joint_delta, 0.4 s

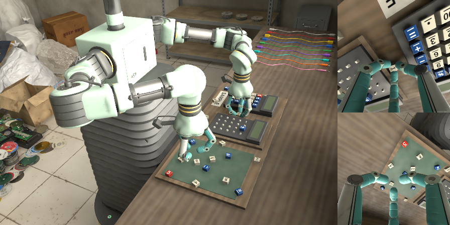R joints 115 53 -107 105 -110 108 104, 473 -300 139, 0 0 -100, -1 100 0, 26, tips 0 -21 133, 18 10 133, -18 10 133. L joints 79 26 -77 100 -141 124 122, 492 98 29, 0 0 -100, -5 100 0, 15, tips 0 13 146, 15 -8 146, -16 -8 146. Torso joints 317. Base. Camera 769 -892 744, -43 70 -57, 88 47 -8

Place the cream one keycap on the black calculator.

Rt500500500i500500500m500500500 L551490485505544504391485t500498498i495501498m505502498 B500500500
